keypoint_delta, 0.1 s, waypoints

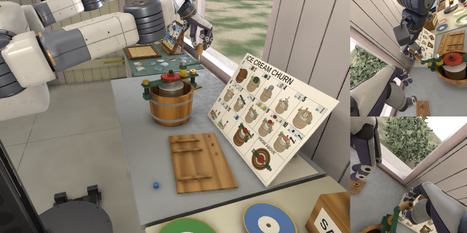R 102 276 985, -1 100 -3, 95 2 30, 18, tips 15 31 125, 24 63 126, 6 65 125, -10 42 56, -22 42 51. L 20 230 1123, 0 100 0, -85 0 53, 34, tips 15 -22 124, 24 -71 125, 6 -71 126, -10 -40 66, -22 -39 59. Base. Camera 1341, 0 53 85, 100 0 0

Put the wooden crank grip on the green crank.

R500511499514500504487499495t501513496i499494498m500494498r500500500l500500500 L500500500503499498496499503t500499499i500500500m500500500r500500500l500500499 B500500500
